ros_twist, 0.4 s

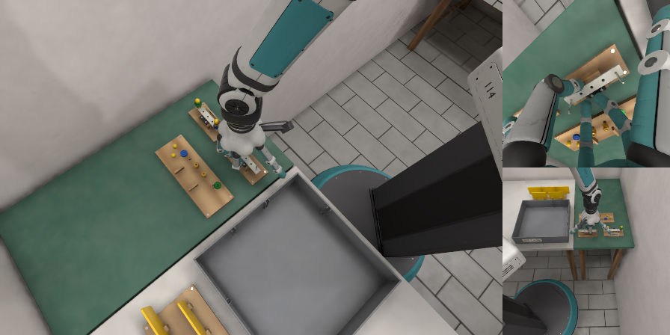R 560 -61 825, -1 2 -100, 76 65 0, 23, tips 0 -20 147, 109 -35 133, 12 16 147, -12 16 146, -113 -37 129. Camera 560 228 1458, -3 -37 -93, -100 -1 4

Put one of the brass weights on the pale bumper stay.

twist: {linear: {x: 0.000, y: 0.002, z: 0.055}, angular: {x: 0.00, y: 0.00, z: 0.06}}
gripper: {position: 0.023}
thumb: {thumb_x: 0.000, thumb_y: 0.000, thumb_z: 0.000}
index: {index_x: -0.002, index_y: -0.001, index_z: 0.002}
middle: {middle_x: 0.000, middle_y: 0.000, middle_z: 0.000}
ring: {ring_x: 0.000, ring_y: 0.000, ring_z: 0.000}
little: {little_x: 0.000, little_y: 0.000, little_z: 0.000}
